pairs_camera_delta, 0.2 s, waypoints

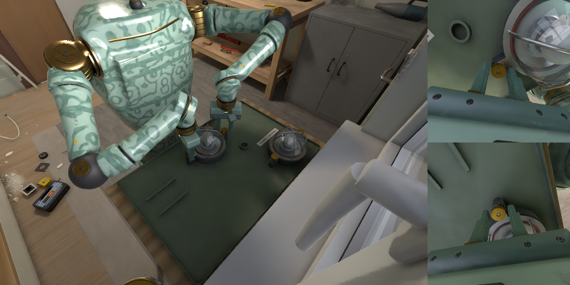R -88 39 751, -1 66 75, -50 -65 57, 33. L 42 -53 833, 0 66 75, -100 -4 3, 33. Base. Camera 649, 0 -66 -75

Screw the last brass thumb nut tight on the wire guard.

R: position x=+0 y=+1 z=+0 rotation rx=+0.0 ry=-0.1 rz=+0.0 grip=-20 | L: position x=+0 y=+1 z=+0 rotation rx=+0.0 ry=-0.1 rz=+0.0 grip=-20 | base forward=+0 left=+0 turn_left=+0.0
